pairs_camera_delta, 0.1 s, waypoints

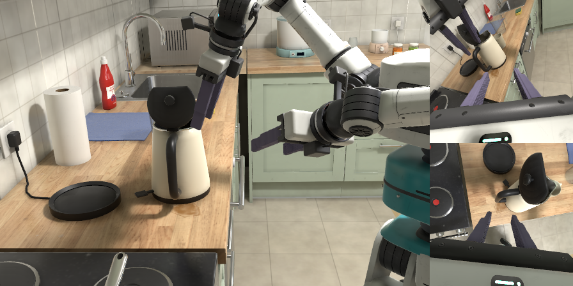R -28 -56 1022, -27 80 53, 35 -43 83, 51. L 116 7 929, -42 21 88, 91 10 41, 64. Camera 572, -4 -93 -36

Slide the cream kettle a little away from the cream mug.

R: position x=-20 y=+17 z=+4 rotation rx=+0.8 ry=+7.4 rz=+7.0 | L: position x=-26 y=+21 z=+21 rotation rx=+9.9 ry=-9.0 rz=-3.1
